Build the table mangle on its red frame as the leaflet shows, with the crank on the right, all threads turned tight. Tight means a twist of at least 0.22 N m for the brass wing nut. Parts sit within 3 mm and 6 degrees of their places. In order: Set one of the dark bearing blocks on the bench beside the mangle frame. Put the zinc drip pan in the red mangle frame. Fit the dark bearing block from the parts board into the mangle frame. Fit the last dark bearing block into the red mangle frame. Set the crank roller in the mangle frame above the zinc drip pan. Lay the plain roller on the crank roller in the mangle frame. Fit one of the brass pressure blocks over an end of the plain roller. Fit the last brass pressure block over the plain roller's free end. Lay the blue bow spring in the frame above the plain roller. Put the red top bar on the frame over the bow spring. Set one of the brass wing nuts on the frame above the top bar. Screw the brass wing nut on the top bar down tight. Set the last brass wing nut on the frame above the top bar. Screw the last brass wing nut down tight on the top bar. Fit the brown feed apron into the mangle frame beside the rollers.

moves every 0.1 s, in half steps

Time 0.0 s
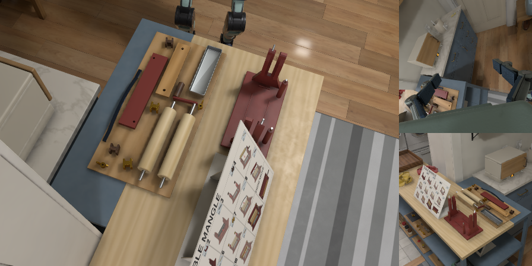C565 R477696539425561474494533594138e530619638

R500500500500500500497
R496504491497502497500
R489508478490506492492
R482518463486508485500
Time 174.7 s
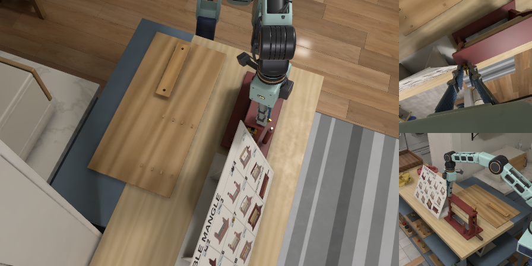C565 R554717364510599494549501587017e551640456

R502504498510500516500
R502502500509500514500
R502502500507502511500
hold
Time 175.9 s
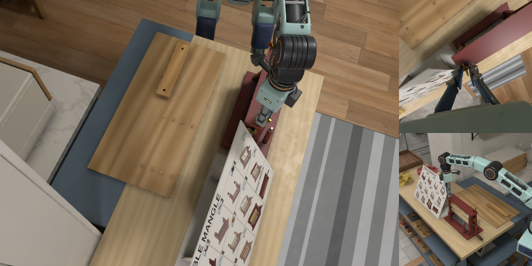C565 R554717364499600500568501573019e557647451

R500502500500604502500
R498500500500604500500
R500500500498606500500
R500500500498606500500
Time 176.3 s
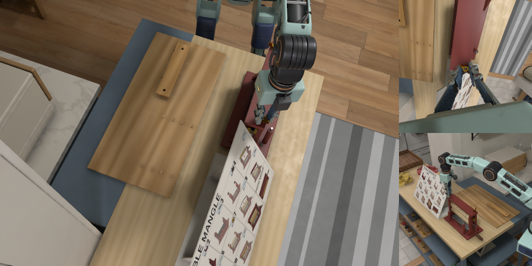C565 R554717364499600500600501502019e559647452

R500500500500606500500
R500500500500604500500
R498500500500606500500
R498500500500606500500
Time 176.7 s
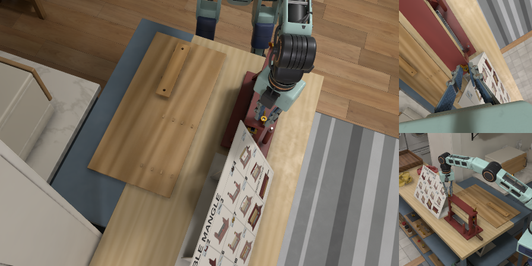C565 R554717364499600500572501430019e561647452

R498500500500606502500
R498500500500606502500
R498500500500606500500
R498500500500596500500
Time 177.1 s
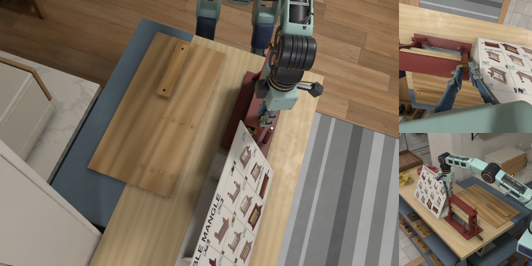C565 R554717364499600500500500400019e563648451

R498500500500562500500
hold
hold
hold
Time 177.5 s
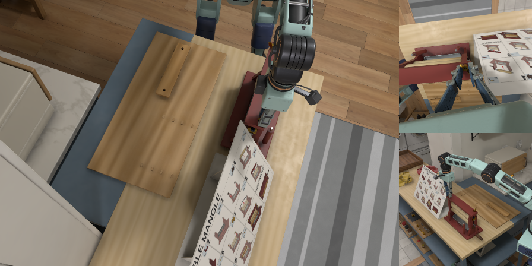C565 R554717364499600500482500402019e563648451

R500500500500454502533
R500500500500408502500
R500500500500390500500
R500500500500390500500
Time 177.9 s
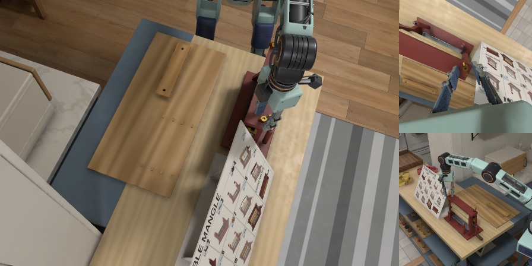C565 R554718364498600500547501412047e562648451

R500500500500388500500
R502500500502392500500
R500498500502392500500
R500500500500392500500
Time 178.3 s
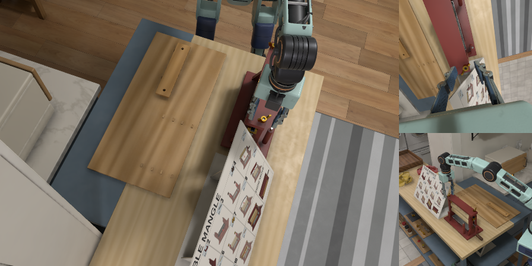C565 R554717364498600500594502465052e560648451

R500500502500390500500
R500500502502392500500
R500500498502392500500
R500500498500390500500
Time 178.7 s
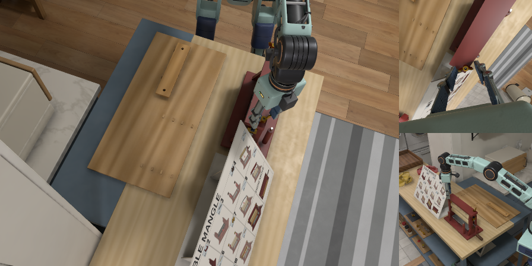C565 R554718363498600500584501555052e558648451

R500500500500392500500
R500498502500394500467
R500500500500414500500
R500500500500440500500
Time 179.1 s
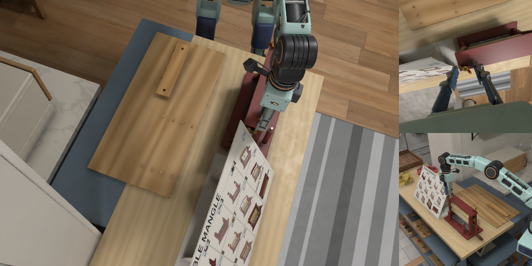C565 R554717364498600500532501595044e555647452

R500500500500490500500
R500500500500536500500
R502500500500576500500
R500500500500602500500
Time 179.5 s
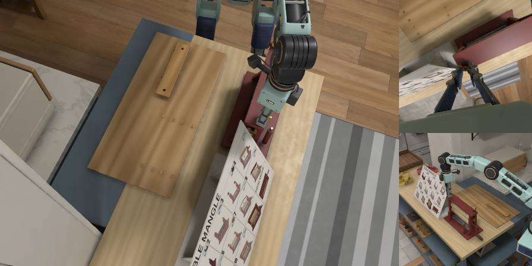C565 R554717364498600500559501581019e556647452

R500500500500610500500
R500500500500610500500
R500500500500608500500
R500500500500612500500
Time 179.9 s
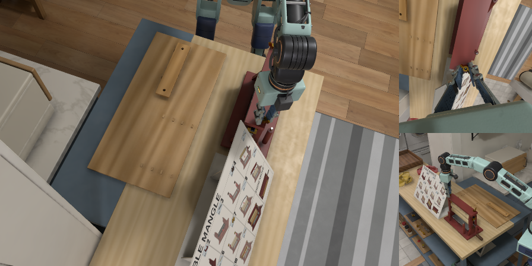C565 R554717364499600500598501521019e558647451

R500500500498610500500
R500500500498610500500
R500500500500608500500
R500500500500612500500
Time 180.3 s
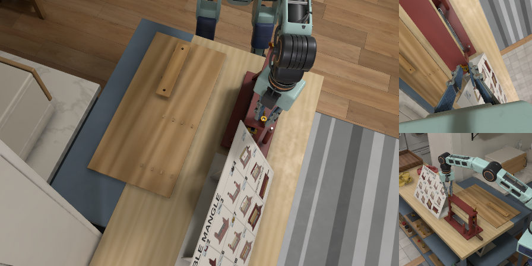C565 R554717364499600500575501433019e560647452

R500500500500612500500e518506498
R500500500500610500500
R500500500500608502500
R498500500500602502500
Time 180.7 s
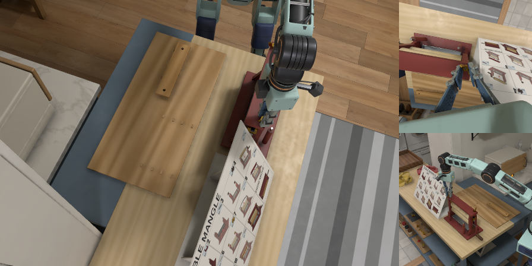C565 R554717364499600500501500400019e563648451

R498500500500564500500
hold
hold
hold
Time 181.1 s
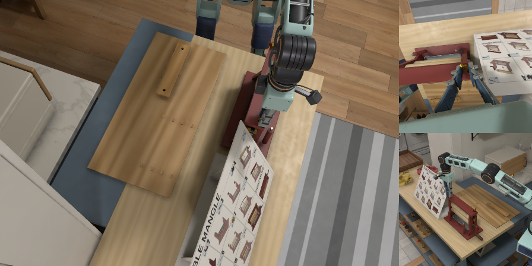C565 R554717364499600500483500402019e564649451

R500500500500454502533
R500500500500408500500
R502500500500390500500
R500500500500392500500
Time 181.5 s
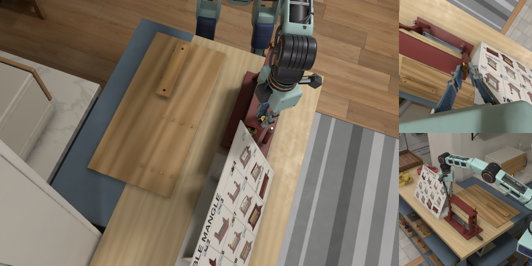C565 R554717364498600500546501411019e563648451

R500500500500390500500
R500500500502390500500
R500500500502392500500
R500500500500392500500
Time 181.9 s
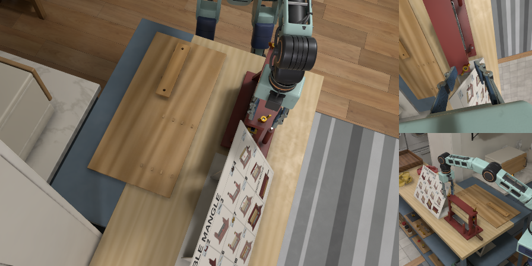C565 R554718364498600500597502474052e560648451

R500500500500390500500
R502500502500388500500
R500500500502390500500
R500498500502392500500
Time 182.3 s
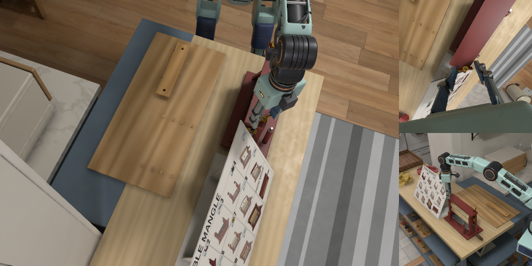C565 R554717364498600500583501555052e558647451

R500500500500390500500
R500500500500396500467
R500500500500414500500
R500500500500440500500
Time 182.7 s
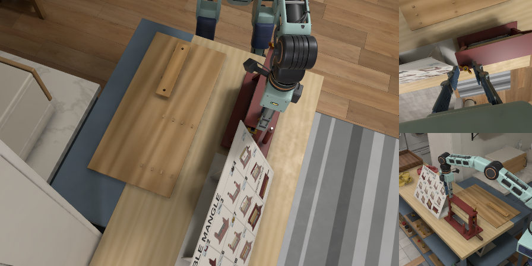C565 R554717364498600500532501595040e556647452

R500500500500490500500
R500498500500538500500
R500500500500576500500
R500500500500598500500
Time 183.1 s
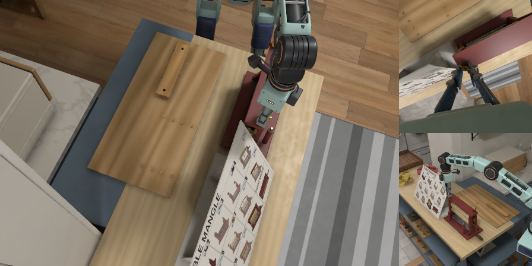C565 R554717364498600500559501581019e556647452

R500500500500606500500
R500500500500610500500
R500500500500612500500
R500500500500612500500
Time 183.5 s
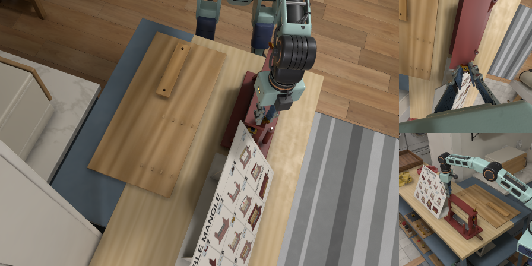C565 R554717364499600500599501510019e558648451

R500500500498610500500
R500500500498610502500
R500500500500608500500
R500500498500610500500
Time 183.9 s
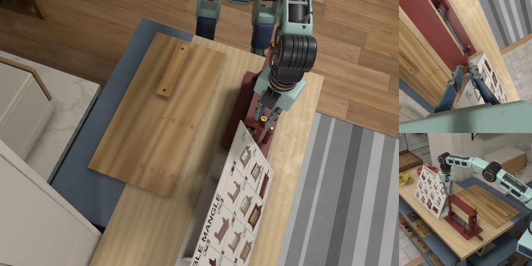C565 R554717364499600500574501433019e561647452

R500500500500608500500
R500502500500608500500
R500502500500610500500
R500502500500604502500
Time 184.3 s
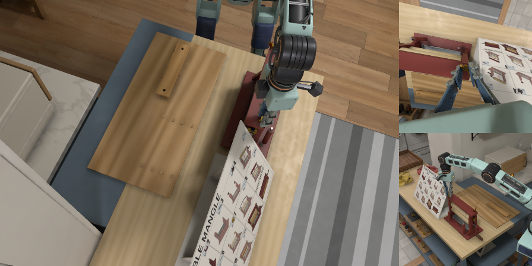C565 R554717364499600500501500400019e563648451

R500500500500564502500
R500500500500522500500
hold
hold
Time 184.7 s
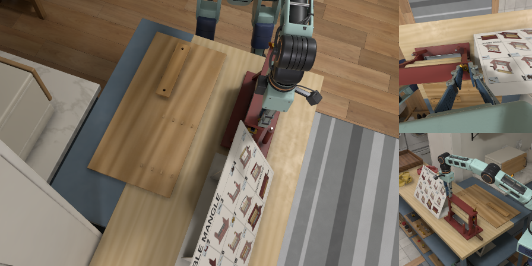C565 R554717364499600500482500402019e563649451

R500500500500454500533
R500500500500408500500
R500500500500392500500
R500500500500390500500
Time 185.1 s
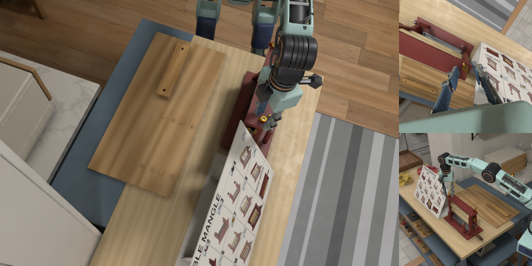C565 R554717364498600500547501411046e562648451

R500500500500392500500
R500500500500390500500
R500500500502388500500
R498498500502392500500
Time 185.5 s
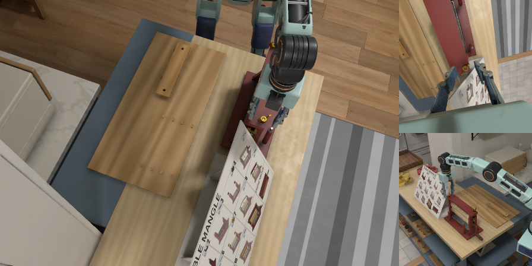C565 R554717364498600500597502475052e560648451

R500500500500392500500
R500500500500390500500e498494502
R500500502502390500500
R502500500502392500500
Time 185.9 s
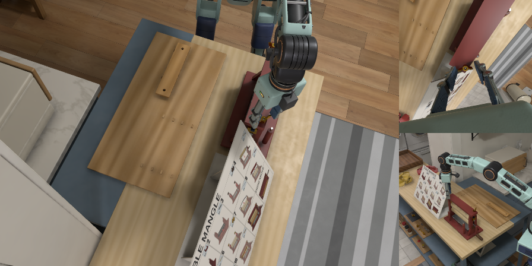C565 R554717364498600500584501555052e558647451

R500500500500390500500
R500500500500394500467
R500500500500414500500
R500500500500442500500
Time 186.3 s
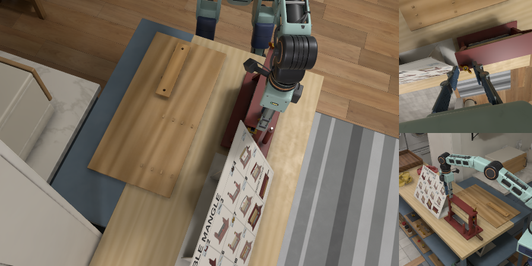C565 R554718364498600500533501595041e556647451

R500500500500488500500
R500498500500538500500
R500500500500576500500
R500500500500600500500
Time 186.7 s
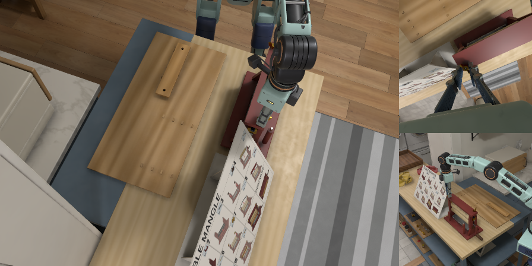C565 R554717364498600500559501581019e557647451

R500500500500608500500
R500500500500610500500
R500500500498610500500
R500500500498608500500
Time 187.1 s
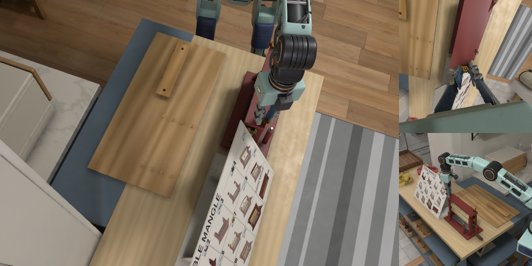C565 R554717364499600500599501511019e559647452

R500500500500612500500
R500500500500610500500
R500500500500608500500
R500500500500608500500
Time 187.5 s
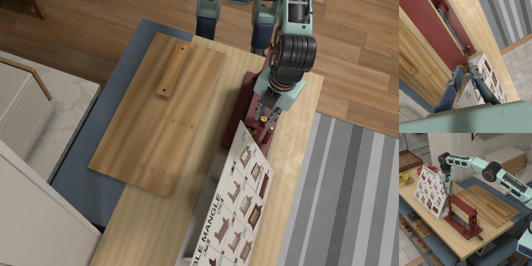C565 R554717364499600500574501433019e561647452

R500500500500608500500
R500500500500610502500
R500500500500610502500
R500500500500602500500
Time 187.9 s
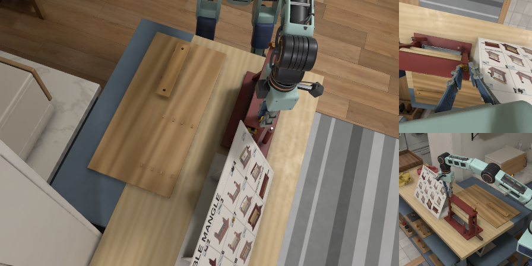C565 R554717364498600500501500400019e563648451

R498500500498562500500
R500500500498522500500
R500500500
hold
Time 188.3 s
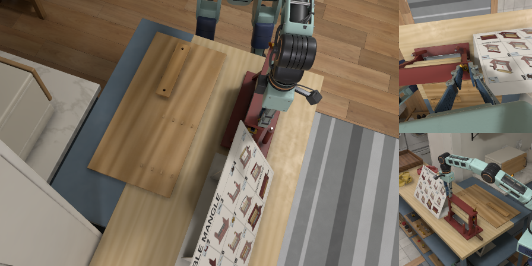C565 R554717364499600499482499402019e564648451

R500500500502490500532
R500500500502452500500
R500500500500412500500
R500498500500396500500
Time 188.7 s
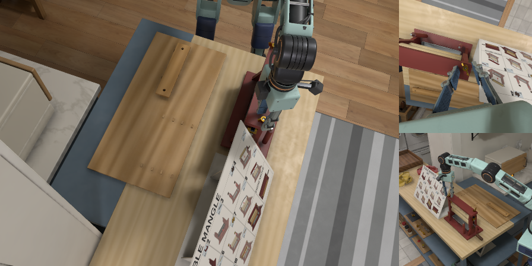C565 R554717364499600500527500404045e563648451

R500500500500392500500
R498502500500390500500
R500500500500392500500
R500498500500390500500
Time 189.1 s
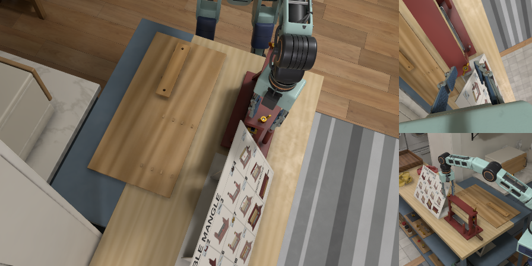C565 R554717364498600500584501446051e561647452

R500500500500390500500
R500500500502392500500
R500498500502392500500
R498500500500390500500
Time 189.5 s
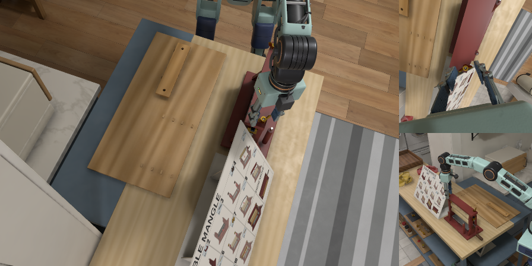C565 R554717364499600500596501527051e558647451

R500500500500390500500
R500500500500390500500
R500502500500396500467
R500500502500412500500
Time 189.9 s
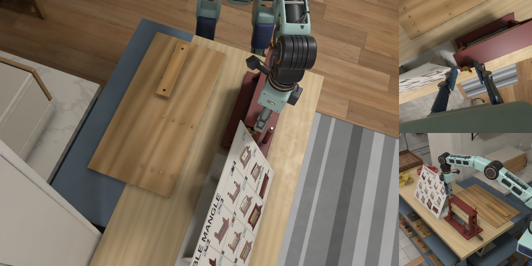C565 R554718364499600500546501589050e556647452

R500498500500442500500
R500500498500490500500
R502502500500538500500
R502500502500576500500
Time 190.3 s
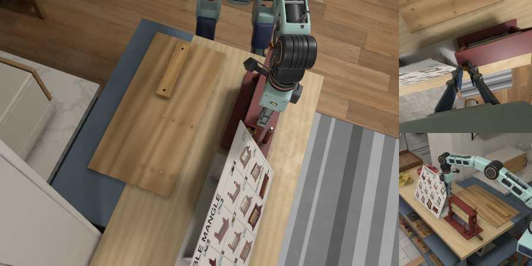C565 R554718364498600500542501591019e555647452

R500500500500600500500
R500500500500610500500
R500500500500610500500
R500500500500610500500
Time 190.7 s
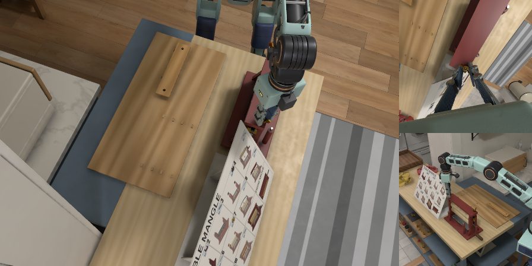C565 R554718364499600500595501531019e558647452

R500500500500610500500
R500500500500608500500
R500500500500608500500
R500500500500610502500
